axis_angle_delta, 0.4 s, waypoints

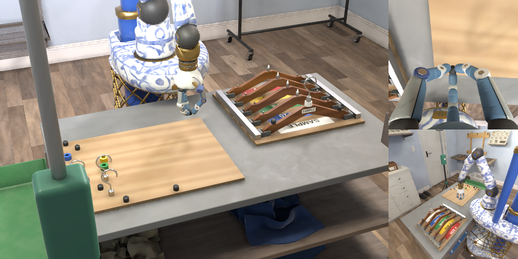R 397 13 82, 0 0 -100, -44 -90 0, 11, tips 0 -14 146, 11 6 146, -12 7 146. Base. Camera 1868 -476 921, -82 28 -51, 33 94 -2

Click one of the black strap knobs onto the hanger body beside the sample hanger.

position: 0.5 14.6 3.0; rotation: 0.00 0.06 1.00 7.0; gripper: 0.0; thumb: 0.0 0.7 -0.3; index: -1.0 -0.5 -0.6; middle: 1.0 -0.6 -0.5
base: 0.0 0.0 0.0
